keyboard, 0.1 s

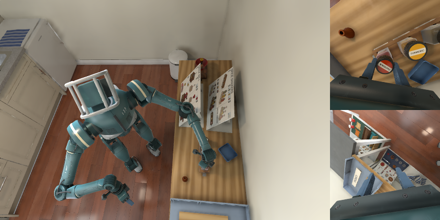R -330 1200 72, 28 90 -33, -60 44 67, 60. L 143 1264 280, 0 100 -1, 71 1 71, 45. Base. Camera 2192, -9 87 48, 100 10 0

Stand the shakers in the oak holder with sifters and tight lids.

L> x10
